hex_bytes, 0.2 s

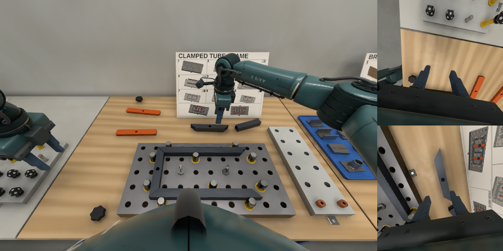R 120 400 454, 0 100 -1, 6 1 100, 48. L -386 357 230, 0 100 1, 6 -1 100, 48. Base. Head 0 45. Camera 1350, 0 71 71, 100 0 0

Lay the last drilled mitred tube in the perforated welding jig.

8E68809258058077DF90A8307F97F87F17EF7DF908800800800800800
